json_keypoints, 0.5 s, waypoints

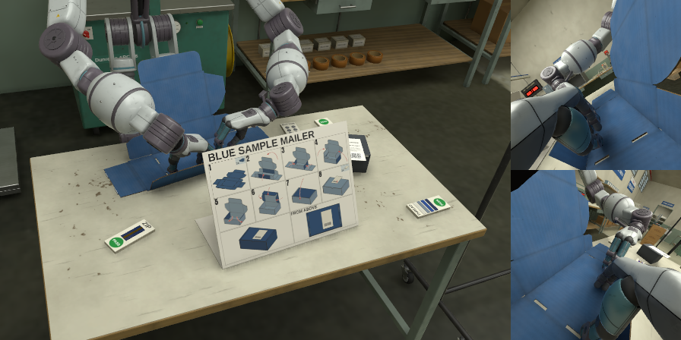R 713 -33 24, -19 -4 -98, -34 94 3, 82, tips 24 9 153, 30 109 155, 7 114 153. L 670 98 35, 7 -44 -90, -15 88 -44, 7, tips 21 -44 154, 30 -72 154, 6 -72 154. Base. Camera 1907 -371 1019, -71 33 -62, 37 93 8
{"right": {"points": [735.6, -28.2, 141.6, 730.7, -80.9, 22.5, 695.7, 14.7, 25.2], "thumb": [24.2, 9.0, 153.2], "index": [30.1, 108.7, 154.6], "middle": [7.4, 113.7, 153.4]}, "left": {"points": [660.8, 150.1, 142.4, 667.4, 109.6, 28.8, 671.6, 85.7, 40.8], "thumb": [21.3, -44.1, 153.6], "index": [29.7, -71.6, 154.5], "middle": [5.9, -71.5, 154.3]}, "base": [0.0, 0.0, 0.000]}

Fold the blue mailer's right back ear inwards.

{"right": {"points": [735.8, -32.2, 123.3, 729.1, -85.7, 4.0, 693.5, 12.3, 7.7], "thumb": [21.0, 6.2, 153.3], "index": [30.1, 109.2, 154.6], "middle": [6.3, 111.6, 154.9]}, "left": {"points": [614.0, 230.3, 196.2, 599.8, 185.7, 84.9, 604.1, 161.7, 97.3], "thumb": [21.3, -44.3, 153.6], "index": [29.8, -71.8, 154.7], "middle": [5.7, -72.3, 155.0]}, "base": [-0.1, 0.1, 0.000]}
